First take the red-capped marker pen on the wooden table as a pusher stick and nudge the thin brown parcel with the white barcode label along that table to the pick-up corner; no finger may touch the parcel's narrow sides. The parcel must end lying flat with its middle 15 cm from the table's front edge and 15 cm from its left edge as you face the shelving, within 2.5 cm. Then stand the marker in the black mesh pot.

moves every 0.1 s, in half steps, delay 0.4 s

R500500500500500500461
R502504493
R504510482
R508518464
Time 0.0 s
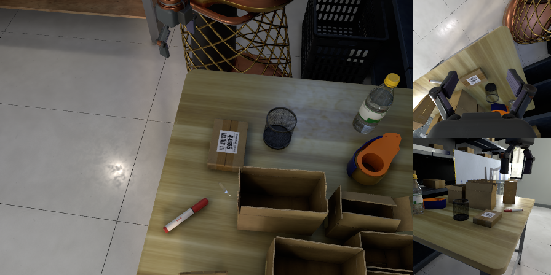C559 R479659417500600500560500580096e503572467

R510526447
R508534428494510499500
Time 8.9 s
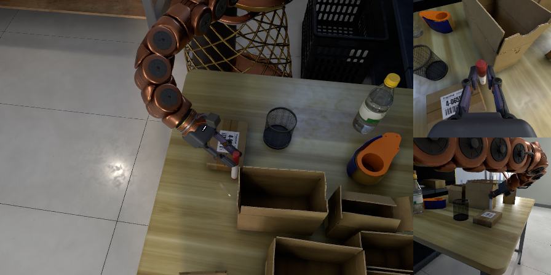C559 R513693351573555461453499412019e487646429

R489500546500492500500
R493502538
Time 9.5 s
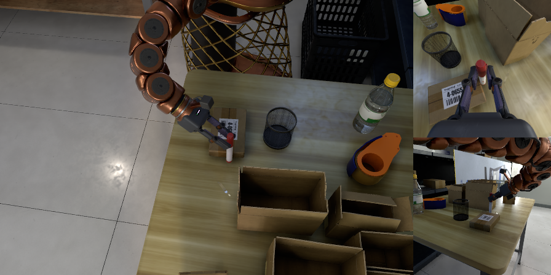C559 R509693365576556466460499408019e485637436

hold
R504498502500498500500
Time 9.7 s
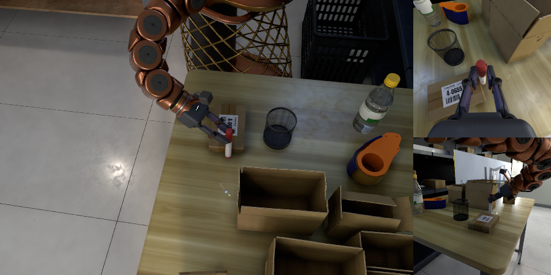C559 R509693368576556467461499408019e484635437

R511496504
R520498510500496500500
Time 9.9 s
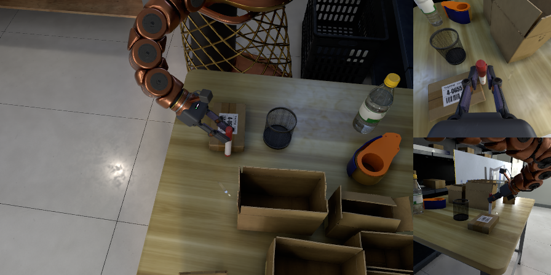C559 R509693369576556468462500408019e484635437

R525500516502494499500
R523500527502494499500
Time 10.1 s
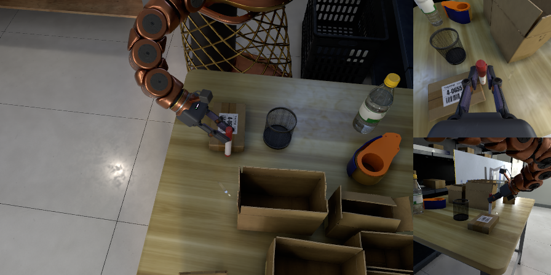C559 R509693369576556468462500408019e484635437

R519496535500492500500
R511496542500492500500
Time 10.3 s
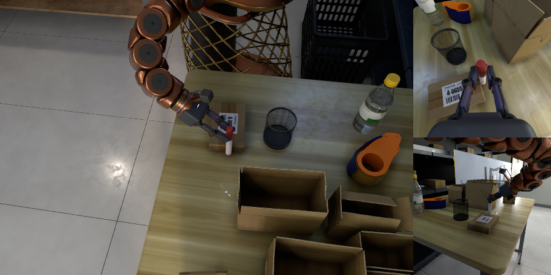C559 R510693369577556469462500407019e485634437

R501500544500492500500
R494500545500492500500
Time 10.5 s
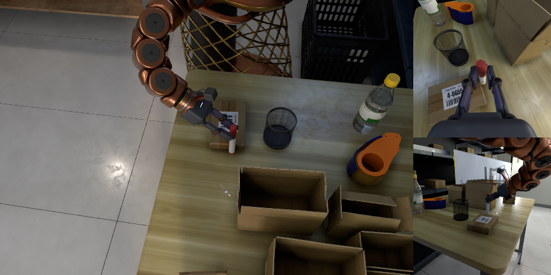C559 R512693371577556470464500407019e486633438

R495500544501490502500
R495500539501492502500
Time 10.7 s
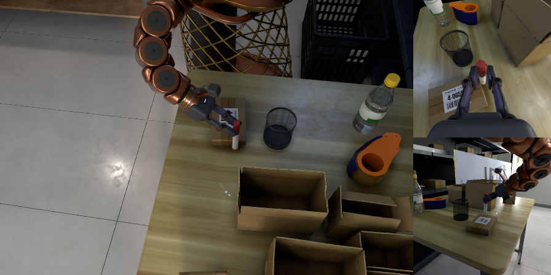C559 R514693374578556472466500406019e486630439

R493498533500494500500
R494500525
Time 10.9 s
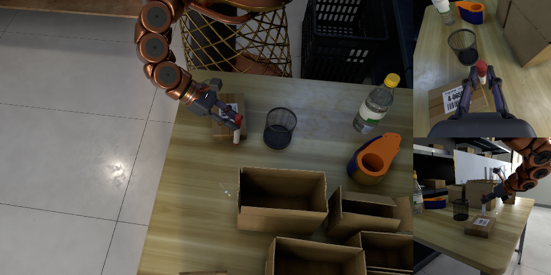C559 R515693379579556474469500405019e485627442

R496502515502496499500
R499500508
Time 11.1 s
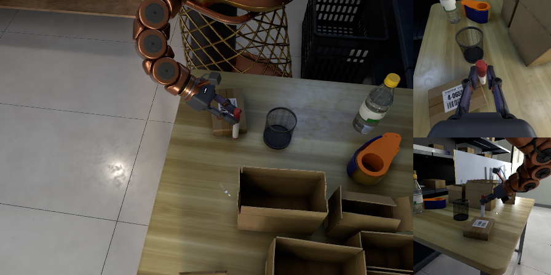C559 R514693384579556477472500404019e484626444

hold
hold
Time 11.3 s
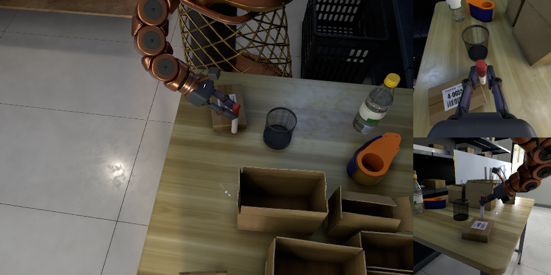C559 R514693387580556478474499403019e482624446

hold
R503492488
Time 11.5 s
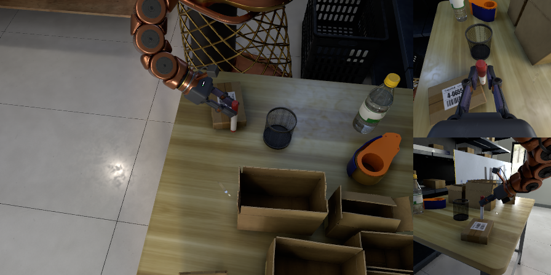C559 R513693389580556479475500403019e482624447

R507480477
R516458468
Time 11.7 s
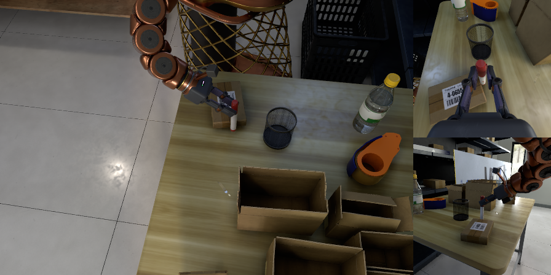C559 R513693390580556480476500403019e482624447

R522436466
R536418468501500504500
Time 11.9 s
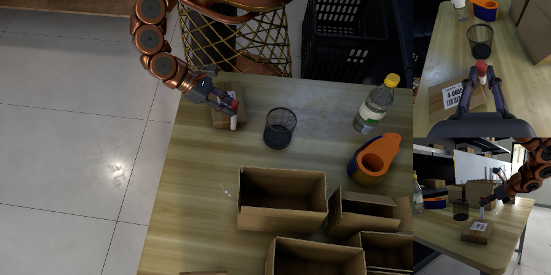C559 R513693389580556480476500403019e482624447

R546410475502500509500
R557406482501500512500
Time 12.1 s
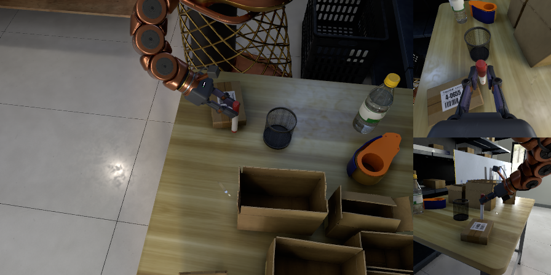C559 R514690386580556480476500403019e483624445

R566412490503500510500
R581432501504500512500
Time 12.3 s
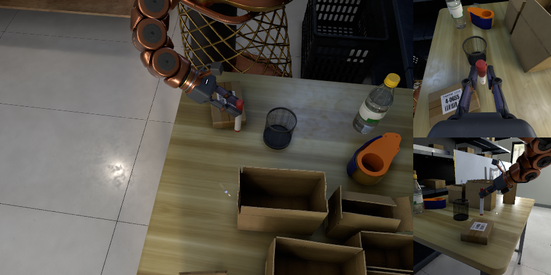C559 R517682383580556480476500403019e485621444

R590450507502500513500
R590482509501500512500
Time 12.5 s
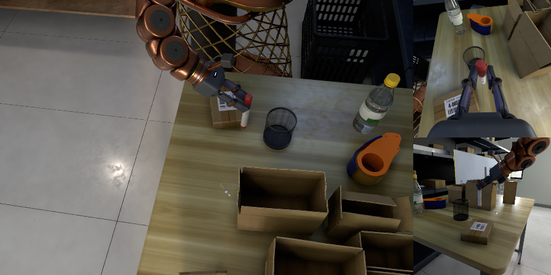C559 R522672380578560480476500403019e489613443

R582506508502500509500
R556522505502500506500
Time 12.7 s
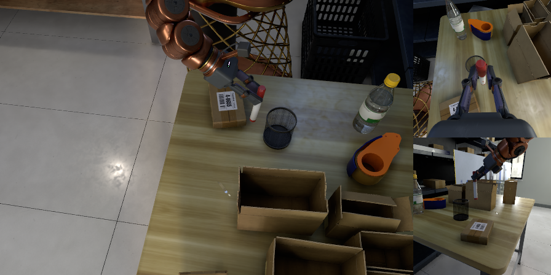C559 R530664380575563481476500403019e495605444

R531522501501500504500
R513514500
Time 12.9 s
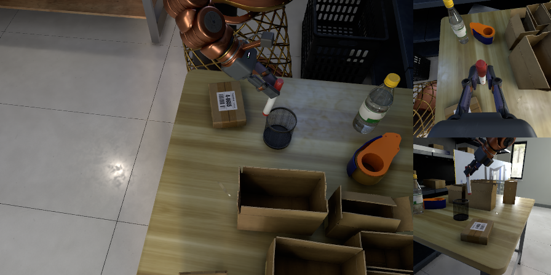C559 R540659380572567482476500403019e502596446

hold
hold
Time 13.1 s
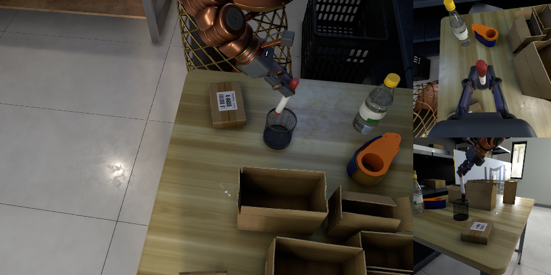C559 R548661381570569483476500403019e508593446

hold
R500508500
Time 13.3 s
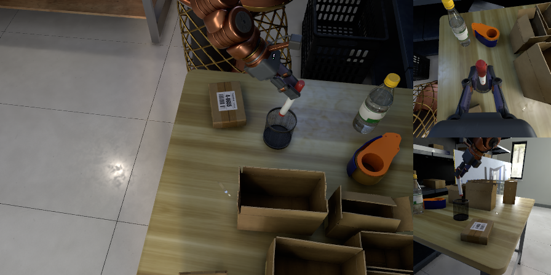C559 R550664381569570483476500403019e510593445

R498518501
R498534501
R498544501
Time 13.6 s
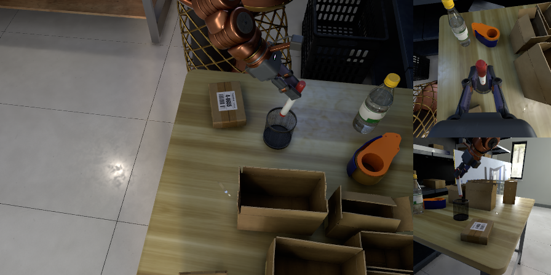C559 R550664381569570483476500403019e511593445

R499556498500502500500
R497562500
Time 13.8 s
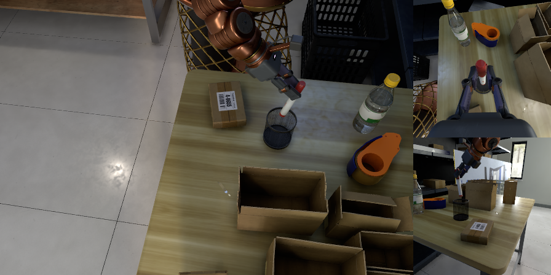C559 R550664381569570483476500403019e511593445

R497568500
R497566500
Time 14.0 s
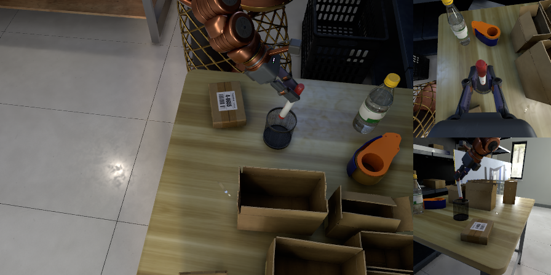C559 R550668381569570483476500403019e510595445

R497560500
R497550500
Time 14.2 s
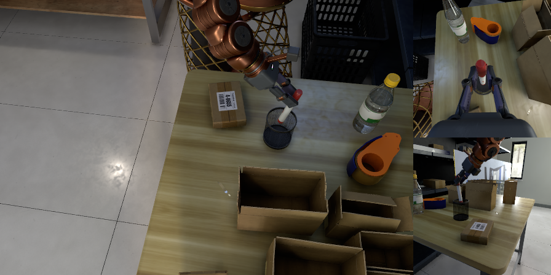C559 R550673381569570482476500403019e510599443

R497536500
R500524500
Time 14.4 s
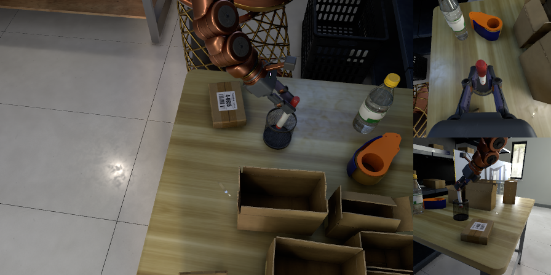C559 R550681381569570482475500403019e509603442

R501512502
hold
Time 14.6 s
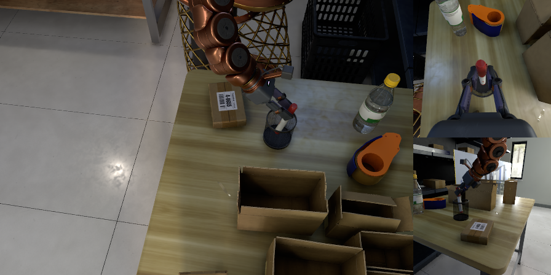C559 R550687381569570483475500403019e509608440

hold
R500500500500500500513
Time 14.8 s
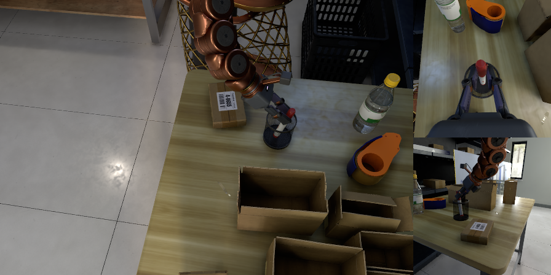C559 R549692381569570482475500403019e509611439

hold
hold
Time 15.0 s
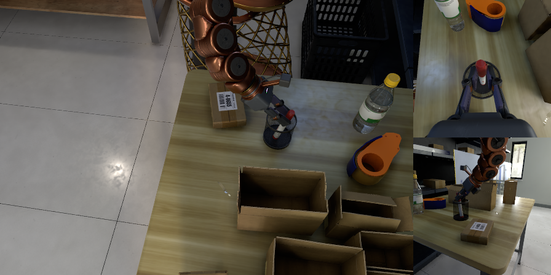C559 R549693381569570482475500403019e509612439

hold
hold
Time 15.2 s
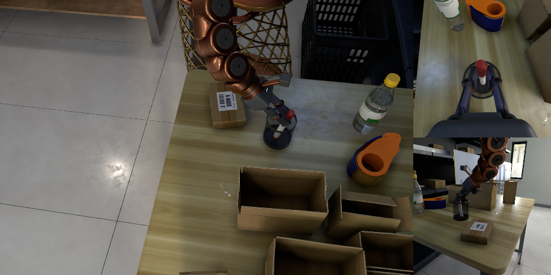C559 R549693381569570482475500403019e509612439

hold
R498496501
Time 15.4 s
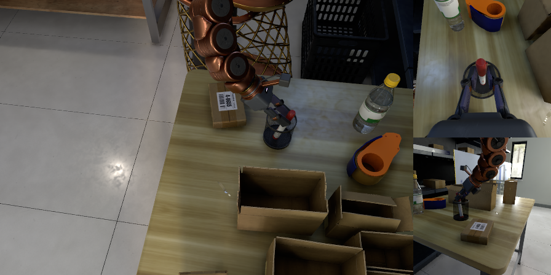C559 R549693381569570482475499403025e508612439

R496486501
R490468503500500500540
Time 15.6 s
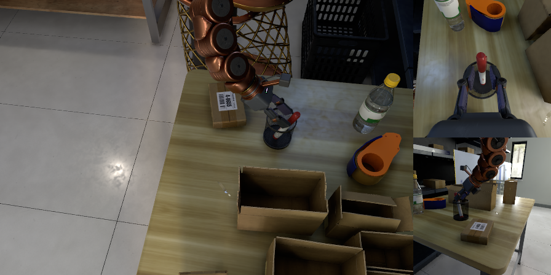C559 R549693381569570482475499403032e509612439

R485452504500500500540
R481438505500498500540
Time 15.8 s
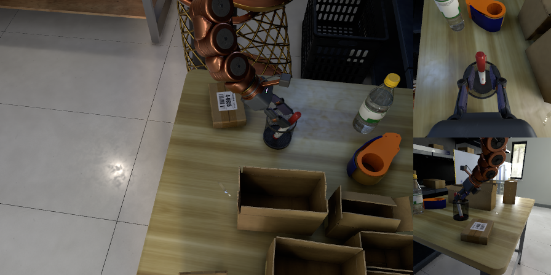C559 R549693381569570482475500403032e509612439

R478428504500500500540
R478426504500500500533
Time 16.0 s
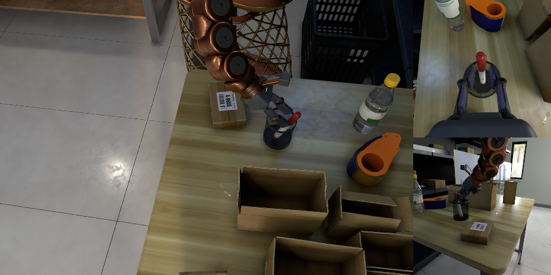C559 R549692381569570482475499403032e508611440

R482434506
R486448505
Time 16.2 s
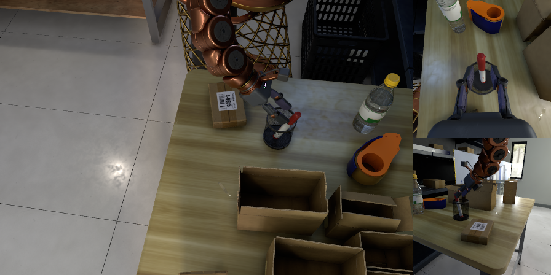C559 R547687382569570482475500403039e507608441

R491462502
R496476501
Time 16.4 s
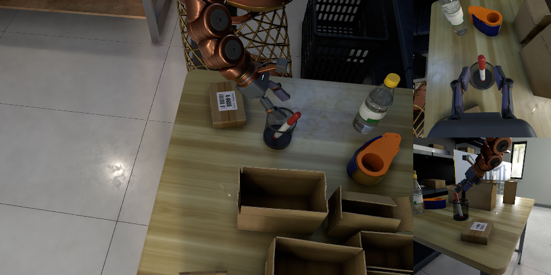C559 R545679382569570482475499403055e506603443

hold
hold
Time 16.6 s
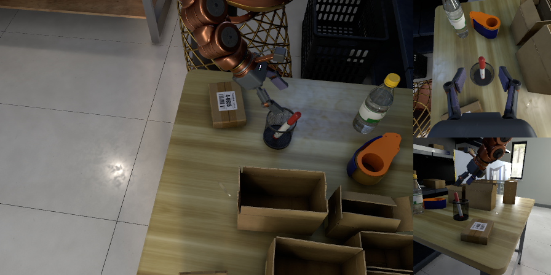C559 R543672383569570482475499403073e505598446

hold
hold
